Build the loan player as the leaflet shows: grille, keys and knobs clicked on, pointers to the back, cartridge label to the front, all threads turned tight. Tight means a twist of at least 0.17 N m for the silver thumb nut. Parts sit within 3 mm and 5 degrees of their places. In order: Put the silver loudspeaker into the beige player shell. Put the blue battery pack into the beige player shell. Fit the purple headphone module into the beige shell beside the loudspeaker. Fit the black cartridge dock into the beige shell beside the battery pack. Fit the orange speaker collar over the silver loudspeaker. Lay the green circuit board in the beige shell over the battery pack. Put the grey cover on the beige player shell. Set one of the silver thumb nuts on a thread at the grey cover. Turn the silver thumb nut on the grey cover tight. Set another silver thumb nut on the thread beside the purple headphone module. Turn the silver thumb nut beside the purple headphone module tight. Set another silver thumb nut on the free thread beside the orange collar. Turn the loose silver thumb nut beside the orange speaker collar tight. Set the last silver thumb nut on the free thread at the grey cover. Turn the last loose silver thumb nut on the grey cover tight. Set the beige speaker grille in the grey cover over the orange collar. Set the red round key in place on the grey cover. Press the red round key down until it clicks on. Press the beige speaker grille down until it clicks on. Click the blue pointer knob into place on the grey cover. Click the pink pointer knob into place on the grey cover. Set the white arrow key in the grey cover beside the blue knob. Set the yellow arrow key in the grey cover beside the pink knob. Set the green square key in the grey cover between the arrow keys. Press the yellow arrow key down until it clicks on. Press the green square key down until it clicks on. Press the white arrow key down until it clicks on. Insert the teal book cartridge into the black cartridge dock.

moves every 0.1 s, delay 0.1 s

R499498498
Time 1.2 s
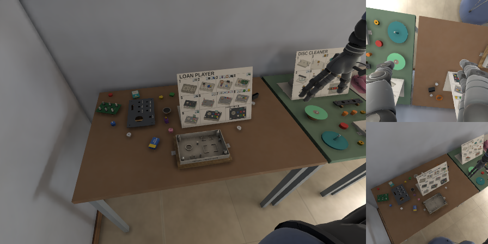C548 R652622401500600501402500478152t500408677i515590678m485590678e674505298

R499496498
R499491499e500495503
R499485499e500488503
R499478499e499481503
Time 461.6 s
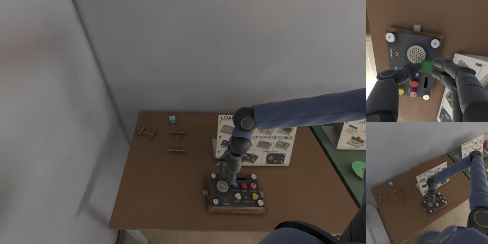C548 R553702345498600502496498600025t500476676i515523678m485523678e654579340

R543505458500503500500e542489449
R535508465500503500500e534492455
R526508473499503500500e525494464
R516509483
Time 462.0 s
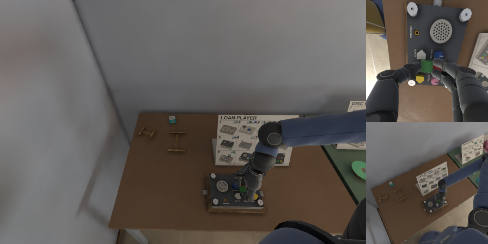C548 R568704331498600502500498600025t500476676i515523678m485523678e669575321

R508508492
R502505497
hold
hold
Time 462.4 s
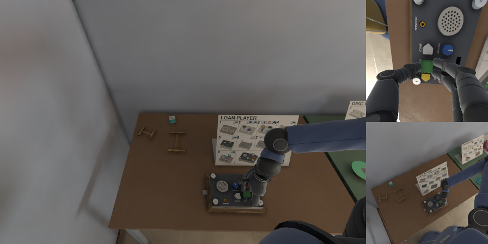C548 R573708327498600501501499600025t500476676i515523678m485523678e673575316

hold
R499501498501500500500
R499504498501500501500
R499506498
R500506499
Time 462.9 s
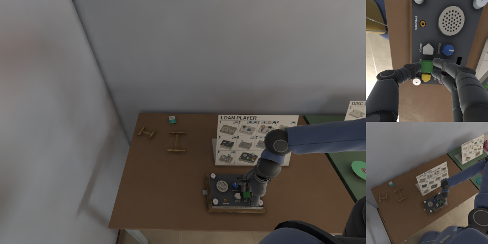C548 R573709327498600502501498600025t500476676i515523678m485523678e673576315

R500504499
R499503499501500501500
R498502499
R499502498
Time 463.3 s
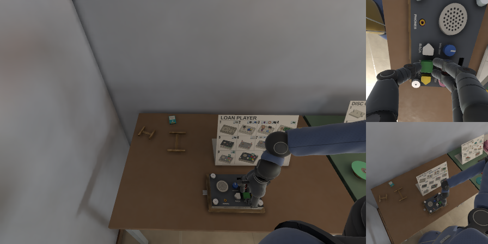C548 R573711327497600502501498600025t500476676i515523678m485523678e673577314

R499501499
R499500499
hold
hold
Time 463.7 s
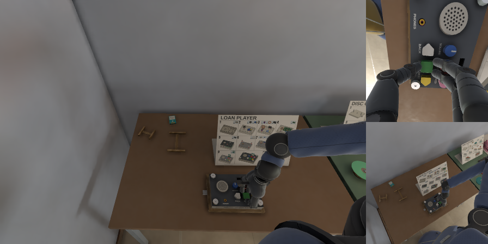C548 R573712327496600502501498600025t500476676i515523678m485523678e673577314

Rt500507498i500494498m500494498
R499500499t500499500i500499500m500499500
Rt500499500i500501500m500501500
R499498498t500498500i500503500m500503500
R499497498t500498500
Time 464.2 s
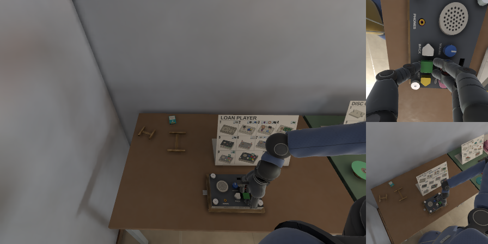C548 R573712327496600502501498600028t500474676i515524678m485524678e673577314

R499496499
R499494499i500501500m500501500
R499492499i500501500m500501500
R499490499i500501500m500501500
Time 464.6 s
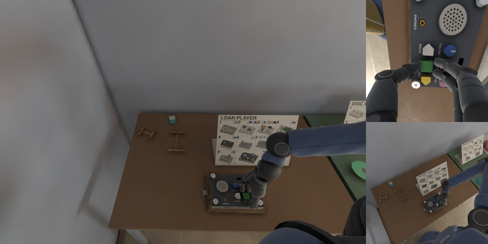C548 R573711326496600502501498600032t500472676i515526678m485526678e674576314

R499487499t500499500m500501500
R499481499i500501500
R499478499
R499484499
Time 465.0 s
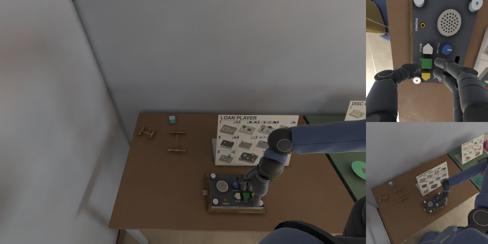C548 R573705327496600503501497600033t500471677i515527678m485527678e675574313

hold
hold
R499499499
Rt500504500i500496500m500496500
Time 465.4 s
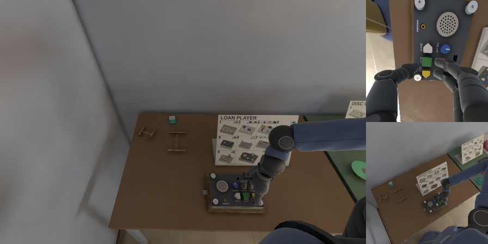C548 R573702327496600502501498600034t500471677i515528678m485527678e675573312

R500498499500496499500t500505500
R502499499500491499500t500505500i500495500m500496500
R504499499500482500500t500505500i500495500m500496500
R507499498501472500500t500505500i500496500m500496500e506491490
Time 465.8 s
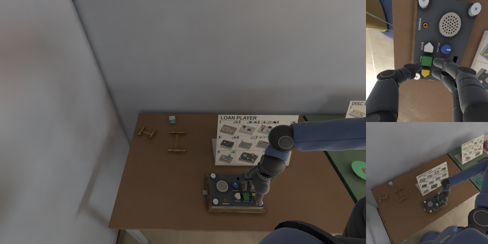C548 R574702326497600502492498600025t500476676i515523678m485523678e675573312

R510499498501463499500t500505500i500495500m500496500e508492489
R511499499501457499500t500505500i500495500m500496500e508495486
R512501498501455499500t500505500i500495500m500496500e509494485
R512501498501455499500t500505500i500495500m500496500
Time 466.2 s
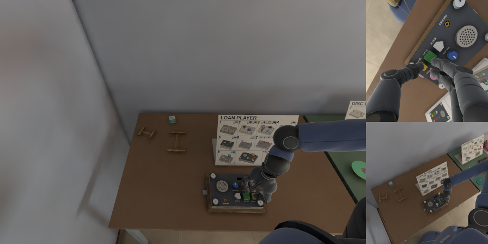C548 R577702326498600502447497585015t500481676i515518678m485519678e677571309

R511503499501455499500t500505500i500495500m500496500
R510504499500456499500t500505500i500495500m500496500
R507505498500463499500t500505500i500495500m500496500
R504504499500471499500t500504500i500495500m500495500
